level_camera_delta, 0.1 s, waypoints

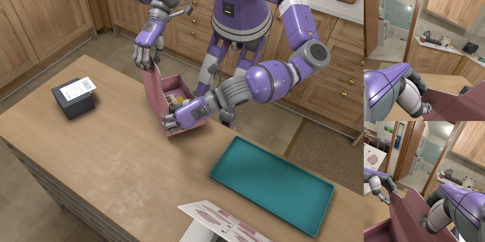R -91 616 701, 2 96 -30, -60 -23 -77, 7, tips 17 41 120, 21 63 124, 4 63 123, -13 67 121. L -44 683 565, -64 62 46, 58 0 81, 22, tips 12 -24 124, 19 -59 124, 4 -63 124, -12 -69 122. Base. Camera 864, 0 79 62, 100 0 0

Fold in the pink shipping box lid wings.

R353502532489493456525t497480505i500505502m500505502r500502500 L533478477494500492506t503498500i502491501m500495501r500501500 B500500500
